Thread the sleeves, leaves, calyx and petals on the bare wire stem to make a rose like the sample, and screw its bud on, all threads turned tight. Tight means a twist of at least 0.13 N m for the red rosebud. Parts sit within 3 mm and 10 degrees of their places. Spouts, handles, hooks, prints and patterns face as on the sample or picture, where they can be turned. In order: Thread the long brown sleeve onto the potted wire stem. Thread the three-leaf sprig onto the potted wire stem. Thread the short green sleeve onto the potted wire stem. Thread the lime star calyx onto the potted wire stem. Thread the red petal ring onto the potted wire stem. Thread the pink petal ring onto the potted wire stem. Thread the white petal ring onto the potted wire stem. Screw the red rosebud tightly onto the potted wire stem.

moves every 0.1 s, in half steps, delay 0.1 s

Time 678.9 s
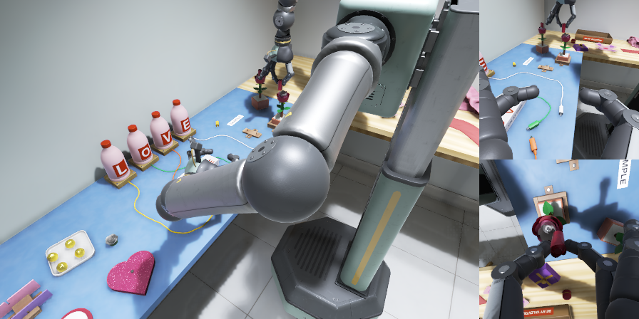C541 R536625518500600501424499565013t500482644i523585643m500513646r477588641e584513559 L480624403539514591592500461047t500533629i523404635m500469631r477397629e511556309

R508496500500494500500e485432440
hold
R503500505
hold
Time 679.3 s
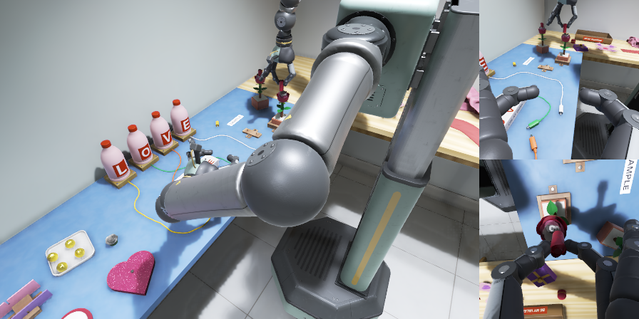C541 R537625518500600501421499561013t500482644i523585643m500513646r477588641e580497546 L480624403539514591592501461047t500533629i523404635m500469631r477397629e511556309

hold
R506502492
R510508489e497516511
R512510491e497524519
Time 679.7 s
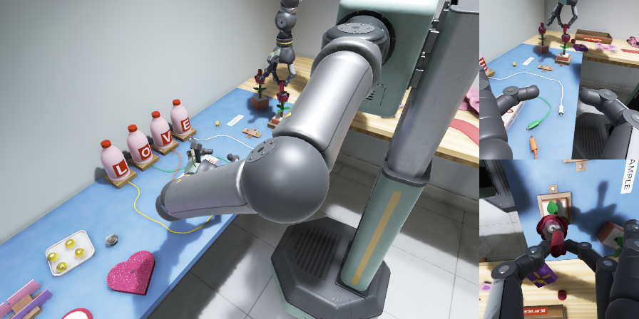C541 R537625517500600501421499561013t500482644i523585643m500513646r477588641e580497546 L480624403539514591592501461047t500533629i523404635m500469631r477397629e511556309

R511510495e496522517
R507508496e497518513
R504504499e499518513
R502502500500498500500e499516513
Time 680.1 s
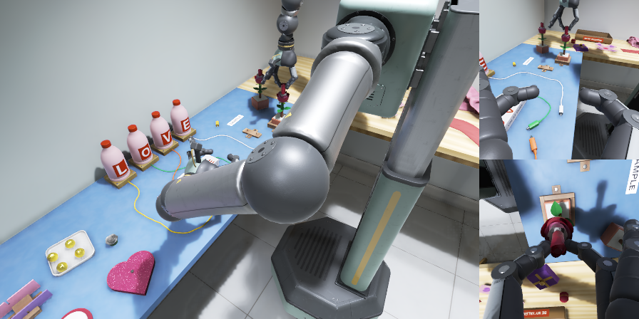C541 R538627516500600501421499561013t500482644i523585643m500513646r477588641e580502549 L480624403539514591592500461047t500533629i523404635m500469631r477397629e511556309

R502504500e499516513
R502504500
R504506501
R504508501
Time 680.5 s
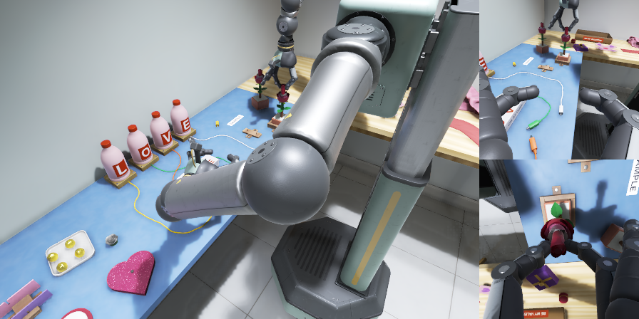C541 R538628516500600501420499560013t500482644i523585643m500513646r477588641e580505552 L480624403539514591592500461047t500533629i523404635m500469631r477397629e511556309

R504508501
R504508501
R504508499
R504506499
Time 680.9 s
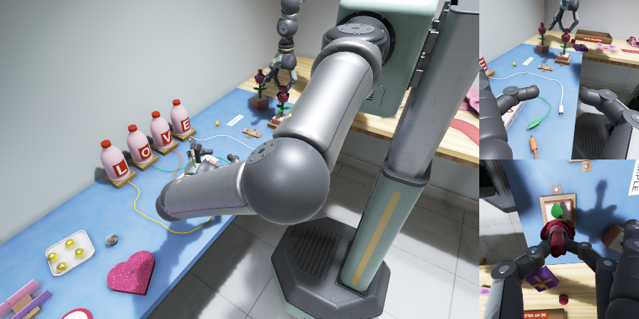C541 R539630516500600501420499560013t500482644i523585643m500513646r477588641e579506552 L480624403539514591592501461047t500533629i523404635m500469631r477397629e511556309

hold
hold
R504504501500526500500e506530523
R504504501500556500500e513560544
R504502501498584500500e519582553
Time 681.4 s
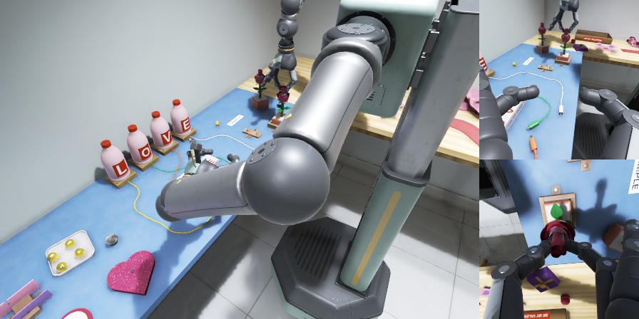C541 R539630516500600501421499562013t500482644i523585643m500513646r477588641e579508554 L480624403539514591592501461047t500533629i523404635m500469631r477397629e511556309

R504502501498604500500e514574540
R502504501500612500500
R502502500500616500500
R502502500500614500500
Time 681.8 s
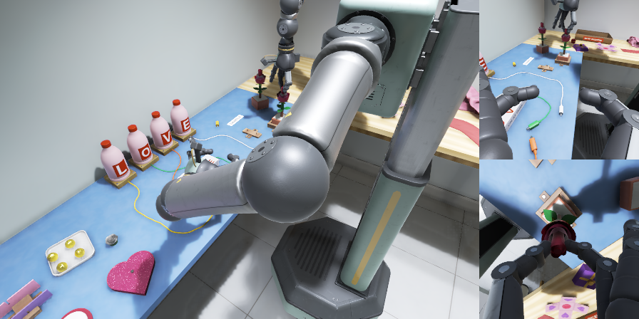C541 R539631516500600500485499599013t500482644i523585643m500513646r477588641e583521562 L480624403539514591592501461047t500533629i523404635m500469631r477397629e511556309

R502504501500616500500e499510504
R502502501500616500500 L502498501
R502502501500616502500
R502502501499616502500e503512503
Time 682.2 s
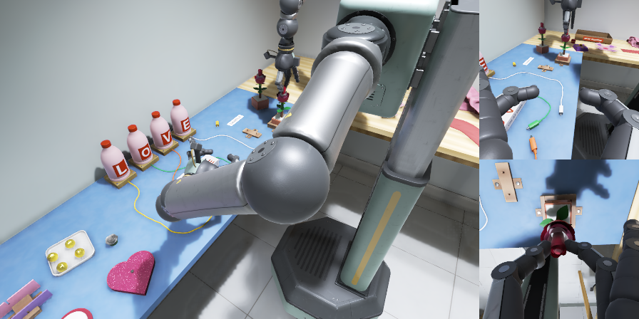C541 R539631516500600501565499576013t500482644i523585643m500513646r477588641e583524563 L480624403539514591592501461047t500533629i523404635m500469631r477397629e511556309

R502502501498614500500
R502502501498616500500
R500502500500616500500e496508501
R502502501500614500500
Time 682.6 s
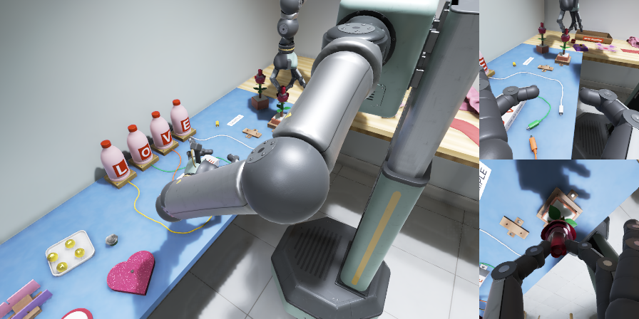C541 R539631516499600500599501513013t500482644i523585643m500513646r477588641e584526564 L480624403539514591592501461047t500533629i523404635m500469631r477397629e511556309

R502502501500614500500
R500502502500616500500e497508503
R500502502498616500500
R502504501499616502500e497500497
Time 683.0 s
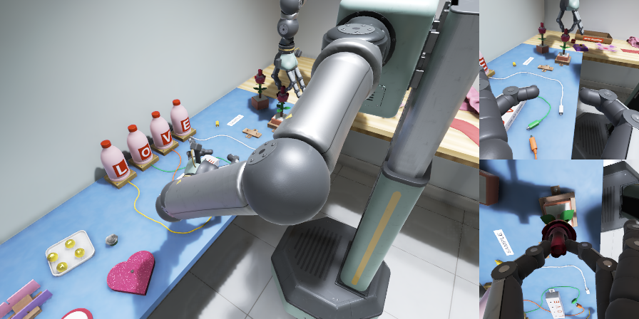C541 R539631516500600501575501434013t500483644i523585643m500513646r477588641e584528565 L480624403539514591592501461047t500533629i523404635m500469631r477397629e511556309

R502502501500614500500
R502502501500614500500e496502499
R500504502500616500500
R503502503500616500500e498506500
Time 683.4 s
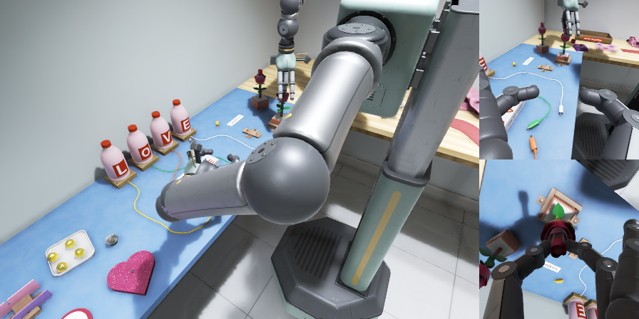C541 R539631515499600501489501401013t500483644i523585643m500513646r477588641e584528565 L480624403539514591592501461047t500533629i523404635m500469631r477397629e511556309

R503502503500614500500
R503502503500614500500
R502502501498614500500e498508500
R504502501499614502500
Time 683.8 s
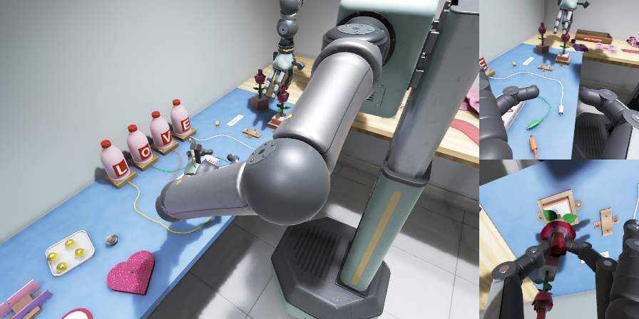C541 R539631516500600501418500442013t500483644i523585643m500513646r477588641e584530565 L480624403539514591592501461047t500533629i523404635m500469631r477397629e511556309

R504502501500608500500
R504502501500588500500
R504502501500564500500e498502500
R504502501500534500500
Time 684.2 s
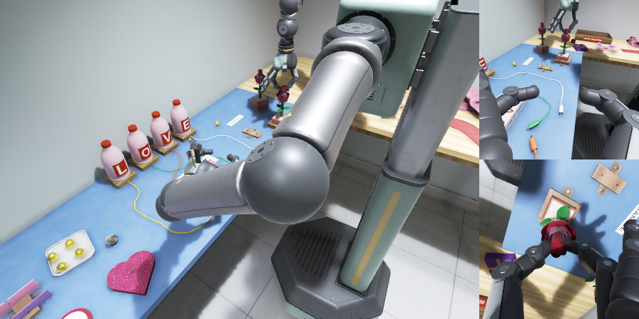C541 R539631516500600501401499514013t500483644i523585643m500513646r477588641e584531566 L480624403539514591592501461047t500533629i523404635m500469631r477397629e511556309

R504502501500512500500
hold
hold
Rt500511496i500501499m500483493r500499500
